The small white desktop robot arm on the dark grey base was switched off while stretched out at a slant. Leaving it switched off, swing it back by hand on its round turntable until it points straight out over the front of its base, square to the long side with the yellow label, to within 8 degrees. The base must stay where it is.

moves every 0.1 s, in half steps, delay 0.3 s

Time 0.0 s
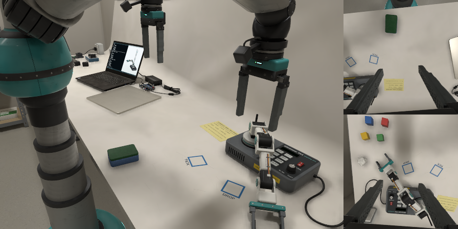C525 R547561371500600500445500583080e494480334 L484541448500600500445500584080e440484498

hold
R500504500 L500504500
R500514500e500514500 L500514500e500514500
R500530500e500530500 L500530500e500530500
R500542500e500542500 L500542500e500542500
R500552500e502546500 L500550500e500548500
R500550500e502544500 L500550500e500546500
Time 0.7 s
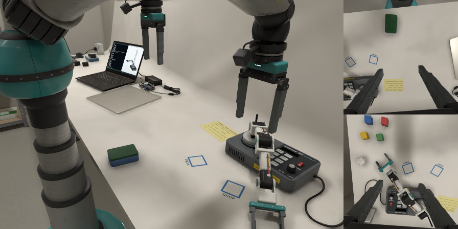C525 R547563371500600500445500583080e494481335 L484544448500600500445500584080e440485498

R500544500e500542500 L500544500e500542500
R500542500e500542500 L500544500e500542500
R500542500e500542500 L500544500e500544500
R500540500e500542500 L500540500e500542500
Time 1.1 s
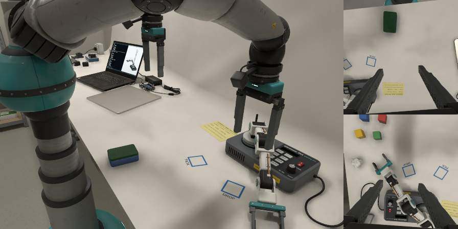C525 R547573371500600500445500583080e495490335 L484554448500600500445500584080e440495498

R500540500e500542500 L500540500e500542500
R500542500e500542500 L500540500e500542500
R500542500e500542500 L500542500e500540500
R500540500e500542500 L500540500e500540500
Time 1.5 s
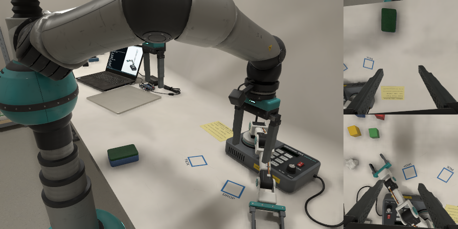C525 R547582371500600500445500583080e495499335 L484563448500600500445500584080e440504498

R500534500e498540498 L500534500e500538500
R500522500e498532498 L500522500e498528498
hold
R500500500
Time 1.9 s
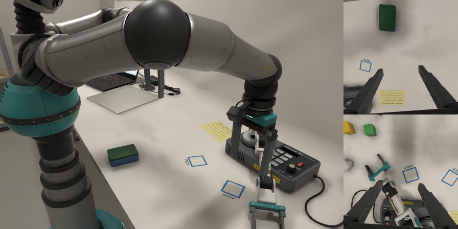C525 R547591371500600500445500583080e495508335 L484572448500600500445500584080e440513498

hold
hold
hold
R508492502504492498500
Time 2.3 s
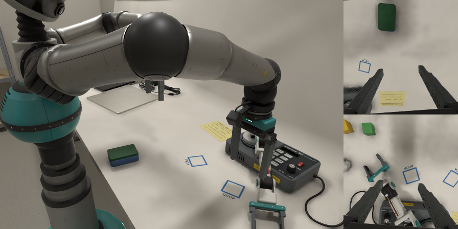C525 R547593371500600500445500583080e494512334 L484574448500600500445500584080e440516498

R516480501508482496500
R524472503510474494500
R528470505512470491500
R528470505512466491500
R526472505514466491500
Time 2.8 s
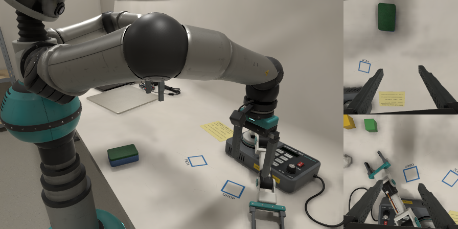C525 R548591371501600503440499580080e494512334 L484574448500600500445500584080e440516498

R524474505514466491500
R522478505514468489500
R520480507514468489500
R520484507514466491500
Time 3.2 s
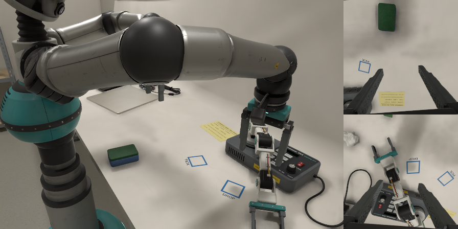C525 R554584372506599513422496563080e493514332 L484574448500600500445500584080e440516498

R518490507512466491500
R514496509512468489500
R508500510510474492500
R504504506508480496500
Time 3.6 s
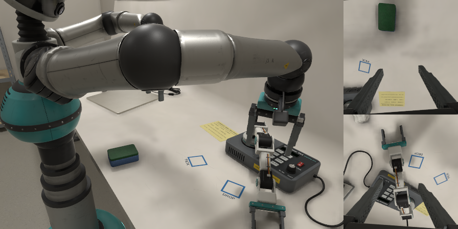C525 R559580373508597524409497541080e493515331 L484574448500600500445500584080e440516498

hold
R500502500502498498500
R500500500
R500500500500500500500
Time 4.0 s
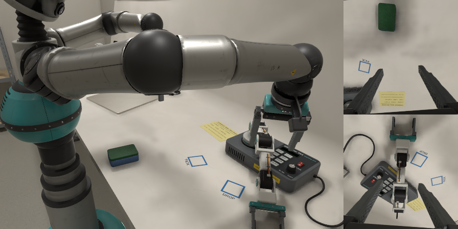C525 R561580375507594533403500522080e494517332 L484574448500600500445500584080e440516498

hold
R500504502500500500480
R500524506
R503548514
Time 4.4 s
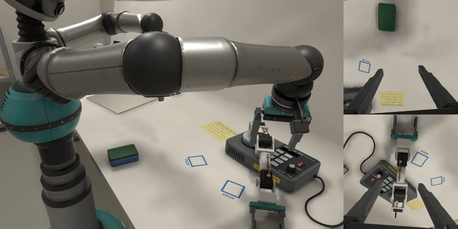C525 R561580375507594534402500521080e494518331 L484574448500600500445500584080e440516498

R505566520
R505572524500498500500
R503564522
R505552516500500500460
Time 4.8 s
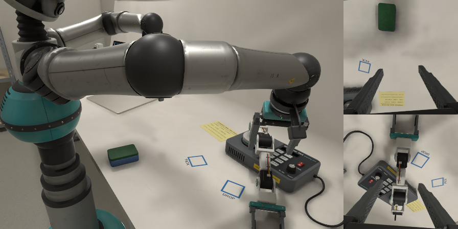C525 R561585377507594534402500521080e495519332 L484574448500600500445500584080e440516498

R502534510500500500461
R500520506
R500508504
hold
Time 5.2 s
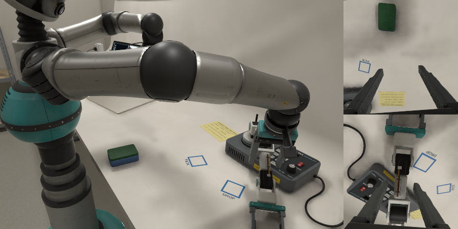C525 R562599381506594533402500520053e499522337 L484574448500600500445500584080e440516498

hold
R488498501500508500500
R476498503500516500496e483486477
R462496506498524500500
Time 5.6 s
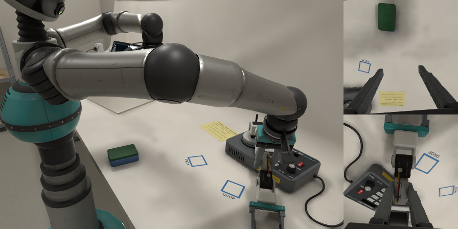C525 R562601382507594534402500520026e499523338 L484574448500600500445500584080e440516498

R454496510498530502500
R451496514500534502500
R449498520502536500500
R449498524502538500500
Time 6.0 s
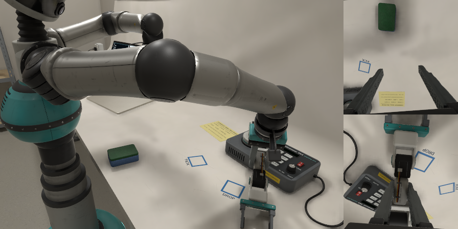C525 R558601383511594532405500530026e496520334 L484574448500600500445500584080e440516498

R451498526500538502500
R453498530500536502500e496478504
R456500534500536500500e505474516
R460500534500536502500
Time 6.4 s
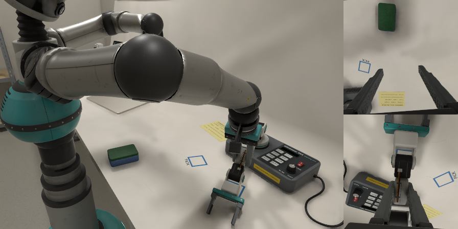C525 R547601388519594529416500554026e491518328 L484574448499600500445500584080e440516498

R466500534500532502500
R473502527498526502500
R481502521500520502500
R488502511
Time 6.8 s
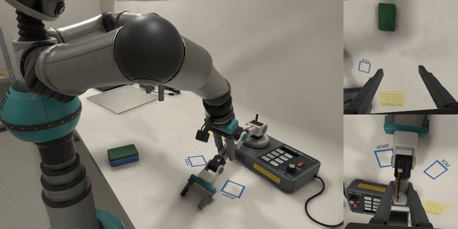C525 R539601396526594523433500574026e492512332 L484574448500600500445500584080e440516498

R494502502500504500500
hold
hold
R498502496498500502514
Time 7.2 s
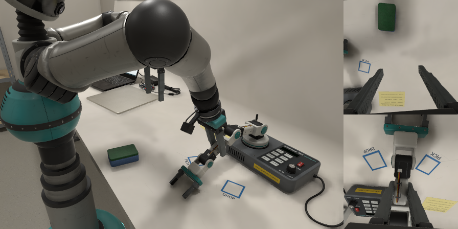C525 R535601401529594519444500583026e494508337 L484574448500600500445500584080e440516498

R498502496498500502512
hold
hold
R500496500500500500540
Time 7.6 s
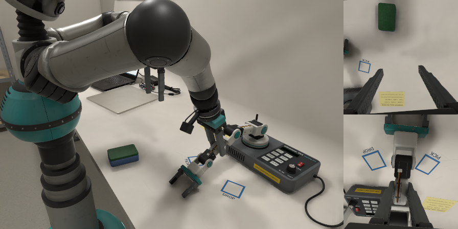C525 R535601401529594519445500583026e495508337 L484574448500600500445500584080e440516498

R494478496500500500540
R488454491500500500540
R479426485500500500533
R471408481
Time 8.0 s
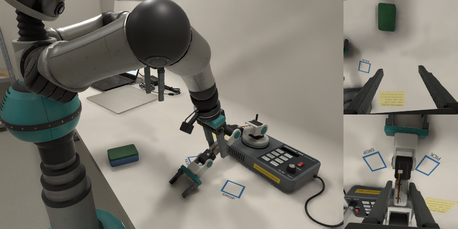C525 R534601400528594519445500583038e494508337 L484574448500600500445500584080e440516498

R467398479500500500500
R467398479
R473418481
R481442487
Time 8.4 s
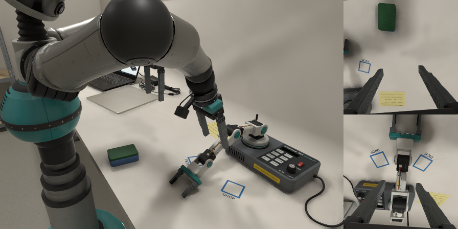C525 R530586398529594519445500583074e487506329 L484574448500600500445500584080e440516498

R490470492
hold
hold
hold
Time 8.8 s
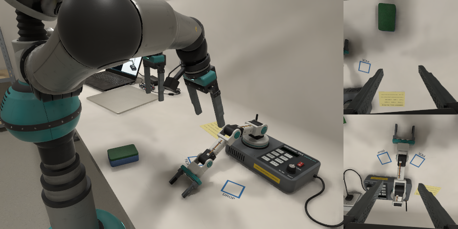C525 R525569394529594519444500583080e479505322 L484574448500600500445500584080e440516498

R500498500
hold
hold
hold
hold
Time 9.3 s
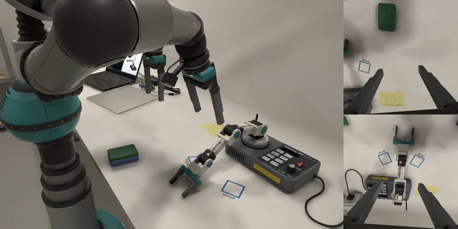C525 R524567393528594519445500583080e478504322 L484574448500600500445500584080e440516498

hold
hold
hold
hold
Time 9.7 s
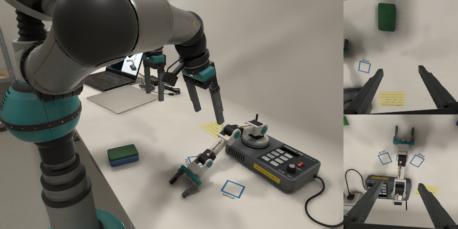C525 R524567393529594519445500583080e478504322 L484574448500600500445500584080e440516498

hold
hold
hold
hold
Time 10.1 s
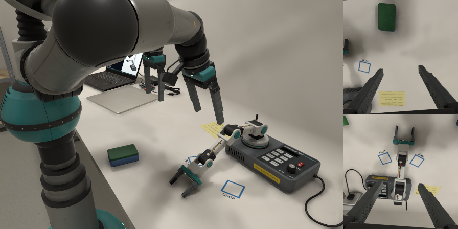C525 R524567393529594519445500583080e478504322 L484574448500600500445500584080e440516498

done
